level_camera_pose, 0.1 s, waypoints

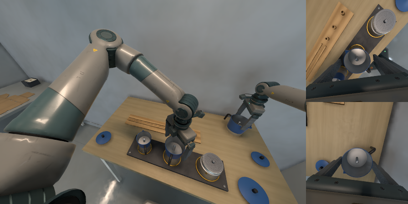R 592 541 455, 0 100 0, 32 0 95, 115. L 110 491 259, 0 100 0, 46 0 -89, 128. Base. Camera 639, 0 63 77, 100 0 0
R648635364500600500532500595115 L527623315500600500546500411128 B500500500

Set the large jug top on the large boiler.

R648632364500600500532500595106
